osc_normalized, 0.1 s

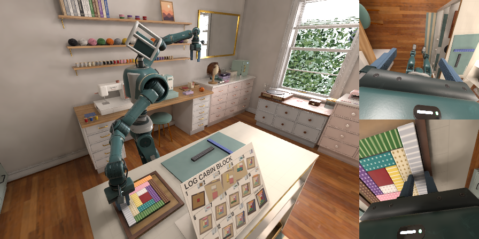R -243 -628 885, 0 0 -100, -97 -23 0, 29. L 513 117 1385, 0 0 -100, 0 -100 0, 110. Base. Camera -212 -1173 1555, 37 81 -45, 91 -41 0

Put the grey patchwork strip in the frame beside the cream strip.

[0.001, 0.000, -0.002, 0.000, 0.000, 0.000, 0.59, 0.000, 0.000, 0.000, 0.000, 0.000, 0.000, -1.00, 0.000, 0.000, 0.000]
